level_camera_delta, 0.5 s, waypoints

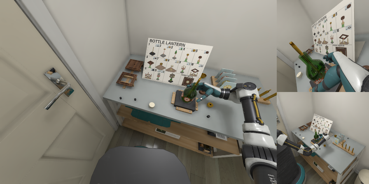R 339 505 358, -90 40 -18, -19 0 98, 96, tips 16 -11 123, 21 105 124, 4 105 125, -12 105 121, -28 102 104. Base. Head 4 46. Camera 1320, -1 81 59, 100 1 0

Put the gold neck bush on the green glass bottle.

R548484509t500499500i500499500m500500500r500500500l500501500 B500500500
